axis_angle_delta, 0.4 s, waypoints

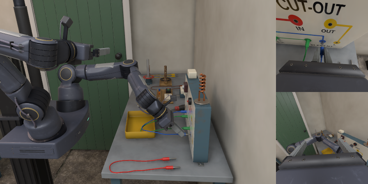R 329 -205 486, 32 94 -13, 94 -33 -12, 110. L 654 -95 79, 68 -1 -73, -1 -100 0, 13. Base. Camera 573 -1003 625, -11 93 -36, 99 9 -5

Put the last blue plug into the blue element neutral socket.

right position: 0.0 0.0 0.0; rotation: -0.58 -0.81 0.02 0.1
left position: 2.3 -0.1 0.0; rotation: 0.05 -0.97 -0.22 1.6; gripper: 0.7
base: 0.0 0.0 0.0
